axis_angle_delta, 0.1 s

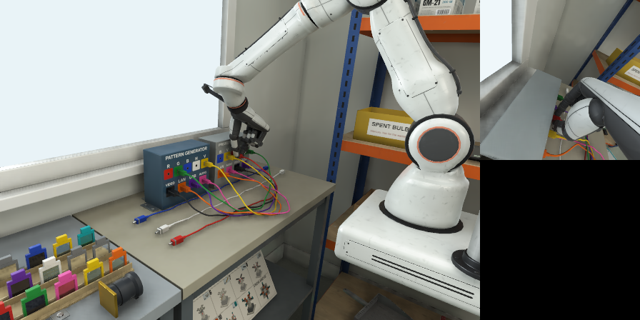R 639 -77 121, 19 -2 -98, -14 -99 0, 1, tips 20 52 176, 25 82 179, 9 64 89, -14 61 79, -31 59 72. Base. Camera 6 783 427, 56 -77 -30, -79 -60 6

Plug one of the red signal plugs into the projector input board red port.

position: 0.0 0.1 0.0; rotation: 0.29 -0.73 0.62 0.2; gripper: 0.2; thumb: 0.0 -0.2 0.0; index: 0.1 0.1 0.0; middle: 0.0 -0.1 -0.1; ring: 0.0 0.0 0.0; little: 0.1 0.0 0.0
base: 0.0 0.0 0.0
